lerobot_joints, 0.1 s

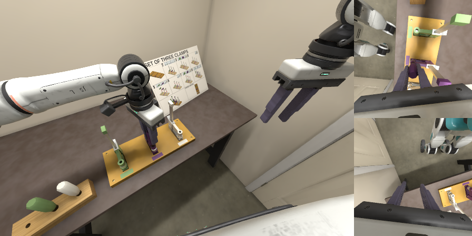R joints 112 80 -86 119 -74 110 -130, 339 -370 1068, 0 0 -100, 15 99 0, 50. L joints 91 16 -87 95 -89 93 -157, 430 17 953, 0 0 -100, 83 56 0, 27. Torso joints 366. Base. Camera 148 -18 1337, 68 -15 -72, -22 -97 0
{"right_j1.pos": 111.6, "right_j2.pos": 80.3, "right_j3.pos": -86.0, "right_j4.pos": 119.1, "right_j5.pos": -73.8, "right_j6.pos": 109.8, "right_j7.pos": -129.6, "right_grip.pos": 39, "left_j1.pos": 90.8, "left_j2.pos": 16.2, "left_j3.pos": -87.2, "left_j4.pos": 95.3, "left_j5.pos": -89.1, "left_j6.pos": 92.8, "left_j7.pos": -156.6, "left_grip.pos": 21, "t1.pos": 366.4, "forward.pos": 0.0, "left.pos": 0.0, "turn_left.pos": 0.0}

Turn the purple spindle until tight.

{"right_j1.pos": 111.6, "right_j2.pos": 80.2, "right_j3.pos": -86.0, "right_j4.pos": 119.1, "right_j5.pos": -73.8, "right_j6.pos": 109.8, "right_j7.pos": -129.6, "right_grip.pos": 39, "left_j1.pos": 90.7, "left_j2.pos": 16.0, "left_j3.pos": -87.3, "left_j4.pos": 95.0, "left_j5.pos": -89.2, "left_j6.pos": 93.0, "left_j7.pos": -161.4, "left_grip.pos": 31, "t1.pos": 366.3, "forward.pos": 0.1, "left.pos": 0.0, "turn_left.pos": 0.0}
